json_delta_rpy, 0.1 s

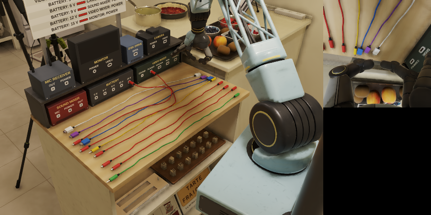R 631 -556 97, 7 -20 -98, 100 4 6, 14, tips 0 -20 158, 30 125 157, 0 18 160, -30 125 157. Camera -56 687 832, 48 -65 -59, -81 -59 0

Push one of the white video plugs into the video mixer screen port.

{"arm": {"position": {"x": 1.6, "y": 0.2, "z": -0.4}, "rotation": {"roll": 0.4, "pitch": 0.2, "yaw": -2.4}, "grip": 0.10}}
